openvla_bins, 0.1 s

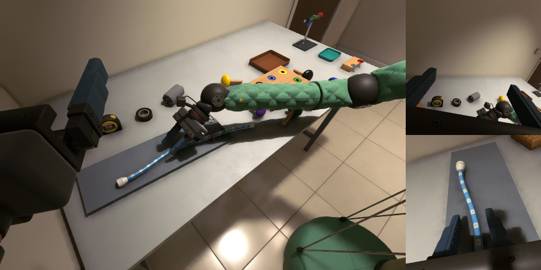R -107 35 639, -69 72 12, -57 -64 51, 38. L -158 -47 183, -17 -72 68, 98 -17 7, 110. Camera 573, 2 -63 -77

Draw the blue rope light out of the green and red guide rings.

128 131 131 128 128 128 87 128 128 128 128 128 128 255
